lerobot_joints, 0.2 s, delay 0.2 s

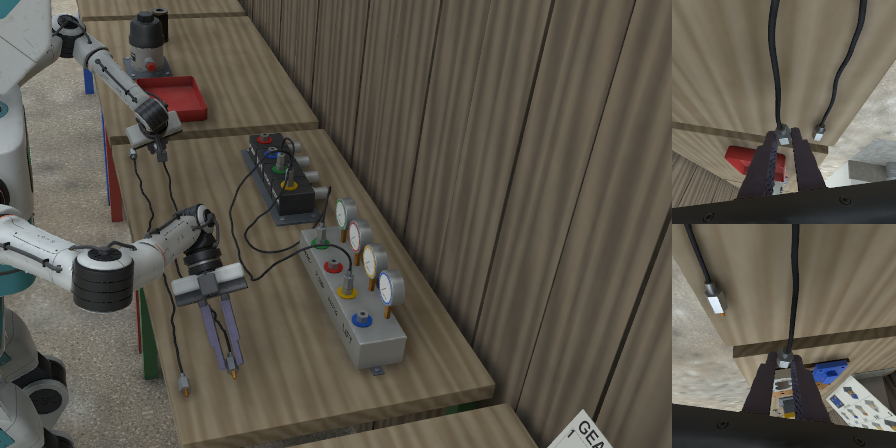R joints 102 56 -112 113 61 -108 -23, 448 -434 94, 12 -68 -72, 96 -10 26, 20. L joints 104 51 -121 112 61 -103 -18, 454 425 68, 13 69 -71, -96 -9 -27, 20. Torso joints 348. Base. Camera 175 -1520 1144, 32 77 -55, 94 -33 9
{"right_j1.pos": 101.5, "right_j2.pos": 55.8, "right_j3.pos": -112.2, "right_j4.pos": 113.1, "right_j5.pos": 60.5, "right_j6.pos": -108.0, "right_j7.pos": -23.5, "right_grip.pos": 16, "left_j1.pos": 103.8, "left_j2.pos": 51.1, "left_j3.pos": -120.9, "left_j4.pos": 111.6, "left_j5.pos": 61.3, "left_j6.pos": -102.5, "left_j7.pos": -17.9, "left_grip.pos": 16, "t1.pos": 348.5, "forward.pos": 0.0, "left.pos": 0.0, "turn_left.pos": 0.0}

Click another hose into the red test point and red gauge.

{"right_j1.pos": 105.9, "right_j2.pos": 54.4, "right_j3.pos": -104.5, "right_j4.pos": 114.3, "right_j5.pos": 63.0, "right_j6.pos": -106.8, "right_j7.pos": -14.5, "right_grip.pos": 0, "left_j1.pos": 107.7, "left_j2.pos": 57.4, "left_j3.pos": -115.7, "left_j4.pos": 114.1, "left_j5.pos": 59.0, "left_j6.pos": -98.1, "left_j7.pos": -12.4, "left_grip.pos": 0, "t1.pos": 347.6, "forward.pos": 0.0, "left.pos": 0.0, "turn_left.pos": 0.0}
